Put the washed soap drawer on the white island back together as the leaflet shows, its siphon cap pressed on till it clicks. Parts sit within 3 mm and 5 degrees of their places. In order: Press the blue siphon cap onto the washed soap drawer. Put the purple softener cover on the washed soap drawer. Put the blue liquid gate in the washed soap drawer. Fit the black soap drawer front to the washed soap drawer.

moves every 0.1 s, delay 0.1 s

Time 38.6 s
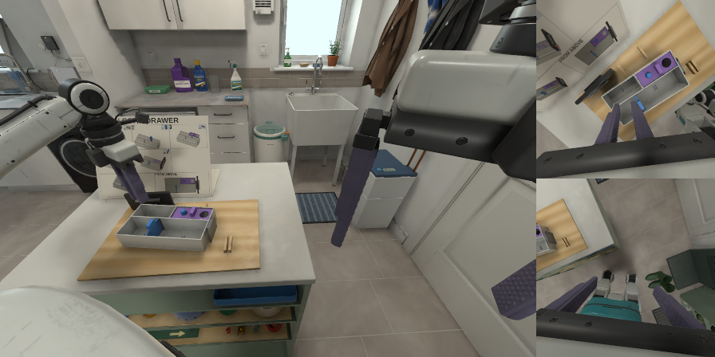C537 R536548276500600500588500453128e597492235 L410593350501600500584499446030e376552287

L485500525501532500500
L485501525501532500500
L485503524501531501500
L486504523501530501500
L488505520501526500500
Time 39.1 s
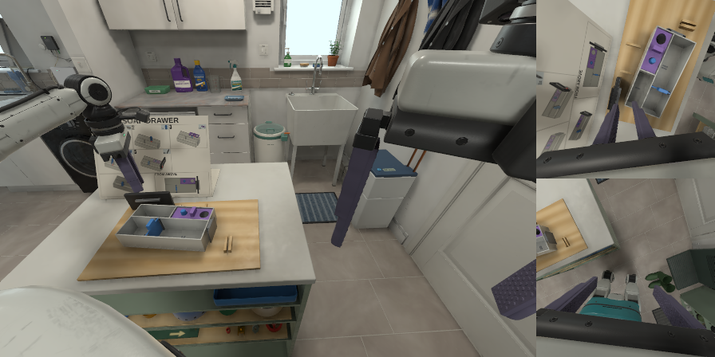C537 R536548276500600500588500453128e597492235 L402593363500600500539500408030e379543293

L490507517501521500500
L493511511501514501500
L497513506501508501500
L499509502
L500504501500501500500
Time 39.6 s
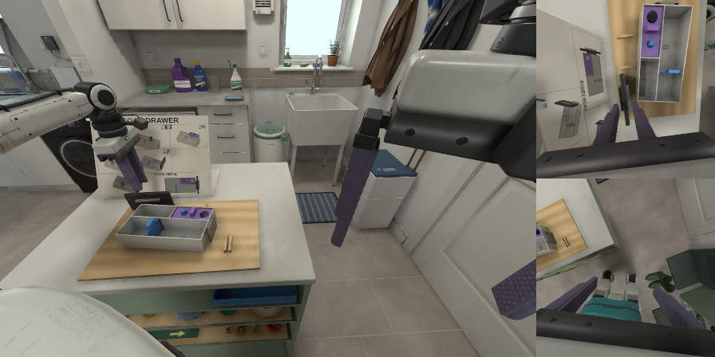C537 R536548276500600500588500453128e597492235 L398598370500600500511500401030e381537296

L500502500
hold
hold
hold
L501503500
L502507500500501500500
